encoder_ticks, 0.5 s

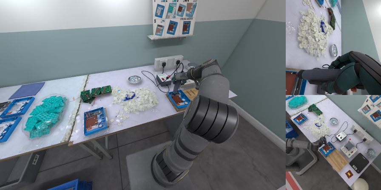R joints 76 4 28 97 44 66 -120, 428 -234 183, 36 -27 -89, 64 77 3, 32, tips 12 14 105, 20 58 105, 5 58 106. Torso joints 339. Base. Head -17 45. Camera 17 134 574, 68 -21 -71, -29 -96 0
2907,2099,2371,3150,2552,2799,680,32,12,14,105,20,58,105,5,58,106,339,0,0,2048,1853,2561

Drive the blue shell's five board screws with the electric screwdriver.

2907,2098,2371,3149,2552,2800,681,17,14,30,102,18,50,104,5,51,103,339,0,0,2048,1853,2561
